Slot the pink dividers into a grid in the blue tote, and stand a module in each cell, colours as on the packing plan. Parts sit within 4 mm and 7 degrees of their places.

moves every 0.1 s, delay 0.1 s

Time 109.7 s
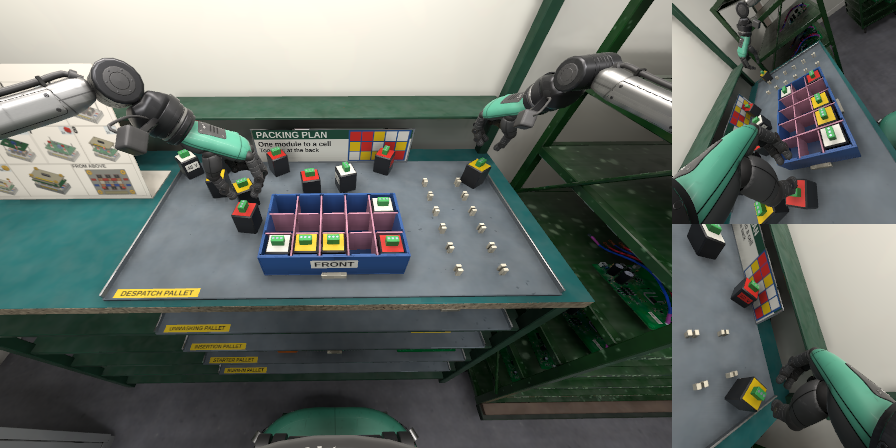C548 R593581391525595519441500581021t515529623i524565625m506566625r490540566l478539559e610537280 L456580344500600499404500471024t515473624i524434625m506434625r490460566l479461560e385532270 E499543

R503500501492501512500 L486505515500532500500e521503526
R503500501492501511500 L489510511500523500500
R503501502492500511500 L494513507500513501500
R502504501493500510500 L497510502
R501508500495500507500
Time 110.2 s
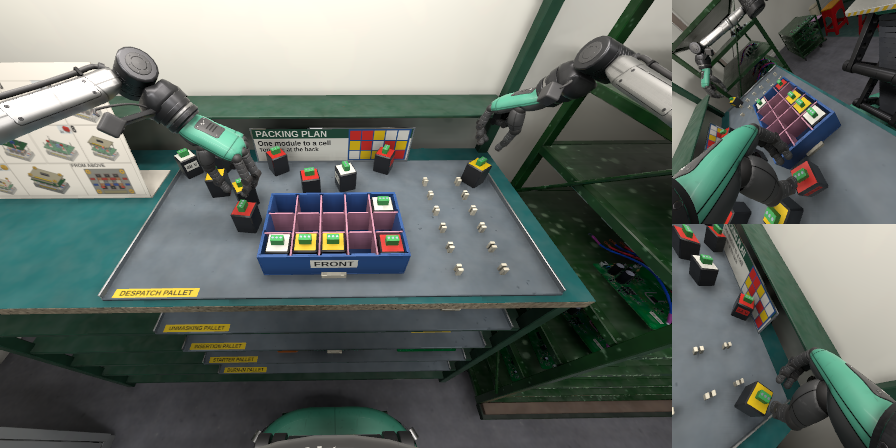C549 R594581391505600504441499581025t515527625i524567626m506567626r490540566l478539560e602537287 L451584350500600499401500511024t515473624i524434625m506434625r490460566l479461560e393534281 E499543

R501506500497500504500 L499500500501500500500
R501502500
hold
hold
hold
R500507500 L500507500
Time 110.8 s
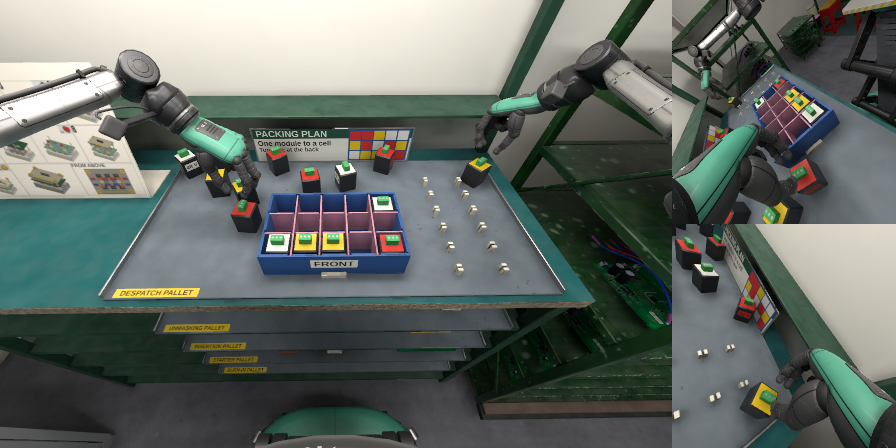C549 R594583391499600500441499581025t515527625i524567626m506567626r490540566l478539560e597537291 L451585350500600500401500512024t515473624i524434625m506434625r490460566l479461560e394535281 E499543

R500515500500500499500 L500515500
R499519500 L501519500
R499517500t500504500i500496500m500497500 L501517501t500498500i500502500m500502500
R500514500t500506500i500494500m500494500 L500515500t500495500i500504500m500505500
R500510500i500493500 L499511500i500504500
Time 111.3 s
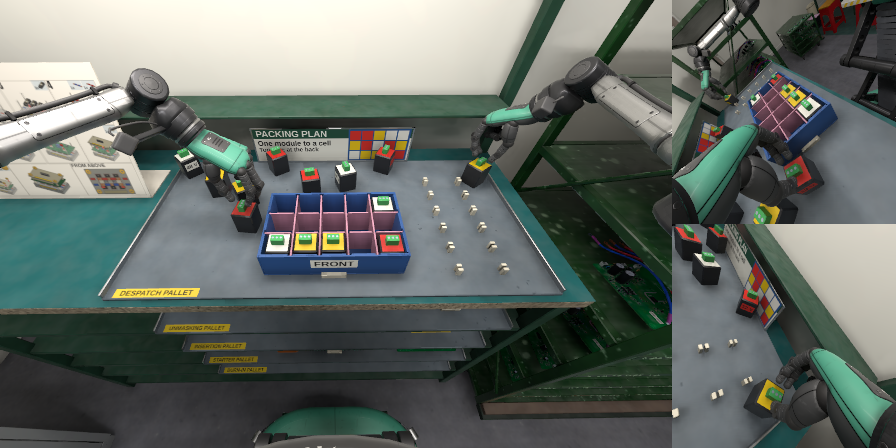C549 R594590391500600500441500581024t515527625i524566626m506566626r490540566l478539560e597540291 L451592350500600500401500512024t515472624i524434625m506434625r490460566l479461560e394538281 E499543

R500505500500499500500t500505500i500493500m500494500 L499506500t500496500i500505500m500505500
Rt500505500i500493500m500494500 Lt500496500i500505500m500505500
Rt500505500i500498500m500494500 Lt500496500i500505500m500505500
Rt500505498i499496498m500498498r500500499 Lt500496500i500501500m501500500
R500501499t501514495i498492497m500495496r500500497l501500498 Lt500493498i499503499m500503499r500500499l500500499
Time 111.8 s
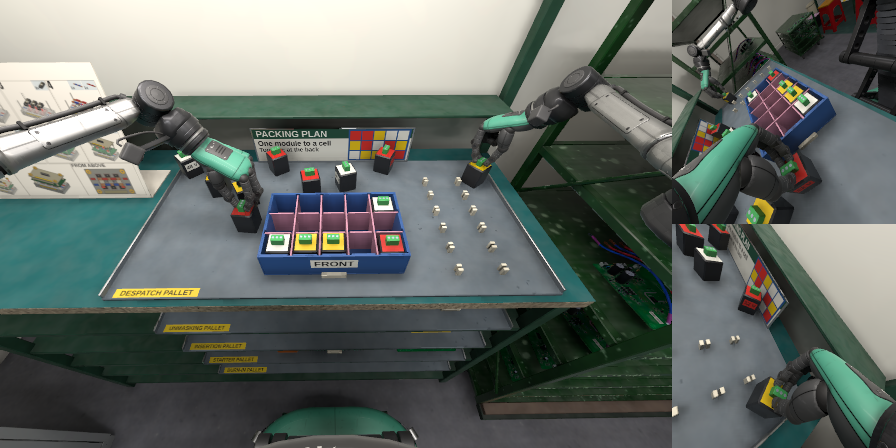C549 R594593392500600500441500581011t515533625i524558627m506559626r490540566l478539560e595541292 L451595350500600500401500512012t516467625i524440626m506441626r490460566l479461560e394539281 E499543

R500500499t502522491i498488495m499491494 L500499500t501484494i498507497m500507496r500500497l500500498
R500497500t502523491i498488495m499489495r500500497l501500497 L500496499t502478491i498511496m499511495l501500497
R500493500t503523491i498487495r500500497l501500497 L501492499i498511496r500500497
R500487500r500500497 L500488500t502479492i498512496m499512495r500500497l501499497
R500485499r500500497l500500498e502490501 L500486500r500500497
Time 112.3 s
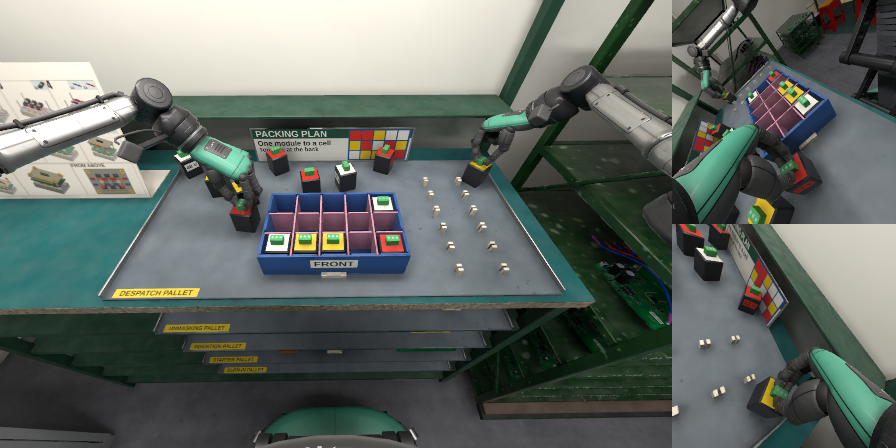C549 R594592391500600500441500581009t515535624i524558625m506559625r490540563l479539557e596541291 L451593350500600500401500512009t516464624i524441625m507441625r490460563l479461557e394538281 E499543

R500488499r500500497l500500498 L500489499r500500497l500500498
Lr500500497l500500498
Rr500501497l500501498
Lr500499498l500499498
R500497500
